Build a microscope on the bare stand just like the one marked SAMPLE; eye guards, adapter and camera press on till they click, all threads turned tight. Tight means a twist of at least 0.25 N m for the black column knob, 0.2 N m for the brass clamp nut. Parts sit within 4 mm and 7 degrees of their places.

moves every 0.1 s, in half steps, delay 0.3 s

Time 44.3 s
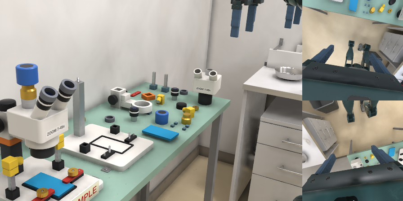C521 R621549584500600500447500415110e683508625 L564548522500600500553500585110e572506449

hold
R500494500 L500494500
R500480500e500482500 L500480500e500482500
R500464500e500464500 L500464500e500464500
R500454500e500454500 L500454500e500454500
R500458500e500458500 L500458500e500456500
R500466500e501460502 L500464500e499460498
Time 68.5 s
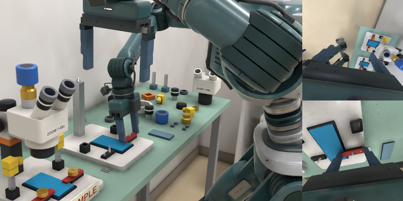C521 R488632523515599492548500588067e507547590 L485550417500600500412500548110e535526370

hold
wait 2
R495478504500496503500
R488458507497492505497
R474460516494482512500
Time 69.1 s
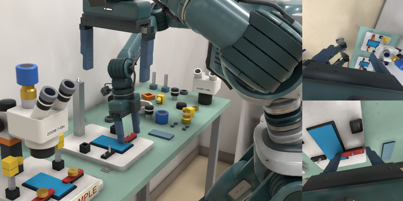C521 R488633523515599492548500587078e508547590 L485550417500600500412500548110e535526370

R463478521492474519497
R457486526490470523500
R457488526489470522500
R457488526489470522500
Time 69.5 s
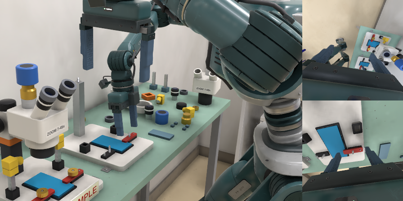C521 R484626525509599490540505592072e510544595 L485550417500600500412500548110e535526370

R456488525490470523496
R456488525490470523500
R456490525490470523500
R457496526493470523500
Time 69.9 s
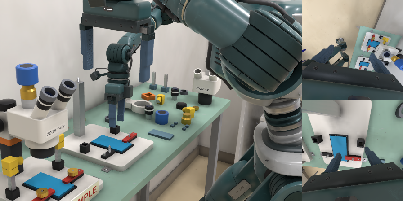C521 R475624530496598483517518597068e514543601 L485550417500600500412500548110e535526370

R456500525494470525496e516506520
R455504523496472527500e515506516
R455508523498472527500
R457512524498472527500
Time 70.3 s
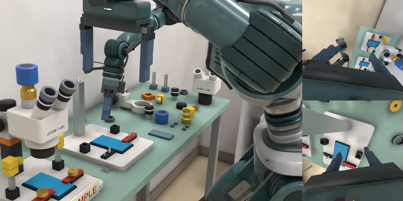C521 R466622536484596475491524597064e519545606 L485550417500600500412500548110e535526370

R455514523500472528497
R455518523501474530500
R455516521501474530500
R456516522500474528500
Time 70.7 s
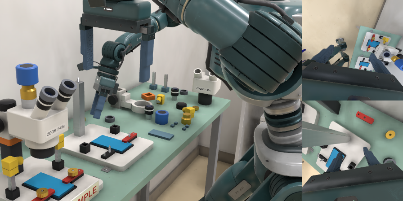C521 R456624541472591468467522592061e521548609 L485550417500600500412500548110e535526370

R456514522500474528497
R456516522500472528500
R459516520501474527500
R463518511500480523500
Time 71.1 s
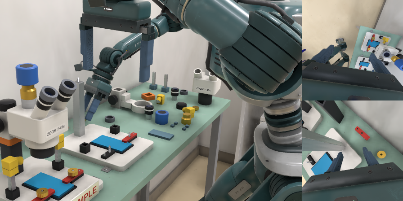C521 R447627545460583462446512583058e523553610 L485550417500600500412500548110e535526370

R470520501500486516500
R483516498
R492508499501496504500
hold
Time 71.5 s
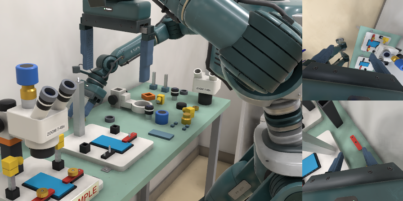C521 R439631548453576455432502573058e523561609 L485550417500600500412500548110e535526370

hold
hold
hold
hold
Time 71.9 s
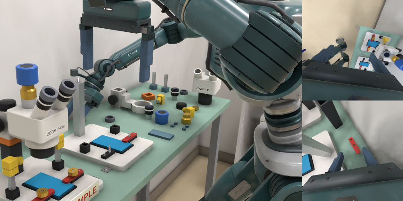C521 R437633548452575453430499571058e523562608 L485550417500600500412500548110e535526370

R492510493
R487520487
R485524484
R484522487
R491514492
hold
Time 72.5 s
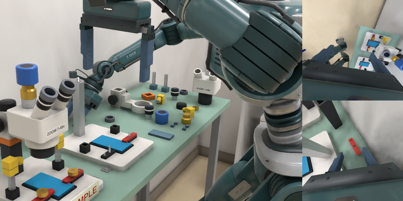C521 R435635546453575453430500571058e521564605 L485550417500600500412500548110e535526370

hold
R501500502500500500460
R500500500500500500460
R500500500500500500460
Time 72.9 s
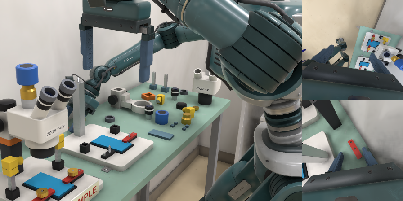C521 R433638545453575453430500571058e520566604 L485550417500600500412500548110e535526370

R500500500500500500460
R500500500500500500462
hold
hold
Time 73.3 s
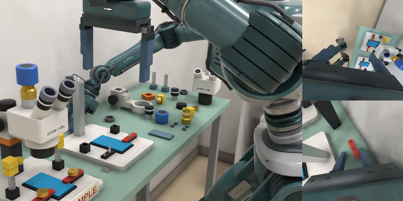C521 R433638545452575453430499571033e520566604 L485550417500600500412500548110e535526370

hold
hold
hold
R504474502
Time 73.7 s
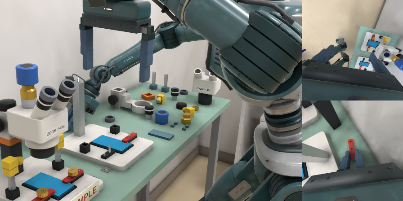C521 R433638545452575453430499571016e520566604 L485550417500600500412500548110e535526370

R514448504500498500500
R545436515500494500500e528450544
R577442523499490498500
R593446520499488498500
R599454505500488497500
